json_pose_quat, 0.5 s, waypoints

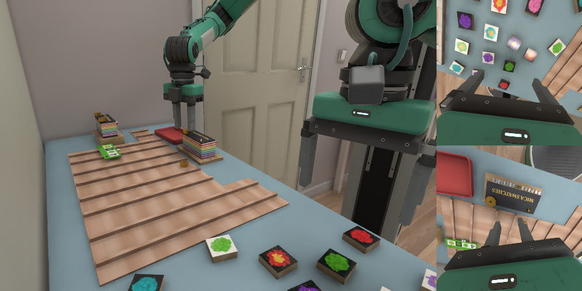R 367 -437 101, 0 0 -100, -22 98 0, 38. L 496 66 138, 0 0 -100, 0 -100 0, 110. Base. Camera 816 143 304, -67 -66 -34, -70 71 0
{"right": {"position": [0.367, -0.437, 0.101], "rotation": [0.001, -0.110, 0.994, -0.002], "gripper": 0.038}, "left": {"position": [0.496, 0.066, 0.138], "rotation": [0.001, -1.000, 0.000, 0.001], "gripper": 0.110}, "base": [0.000, 0.000, 0.000]}

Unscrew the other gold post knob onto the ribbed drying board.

{"right": {"position": [0.327, -0.481, 0.099], "rotation": [0.003, 0.391, 0.920, -0.002]}, "left": {"rotation": [0.000, -1.000, 0.000, 0.001]}}
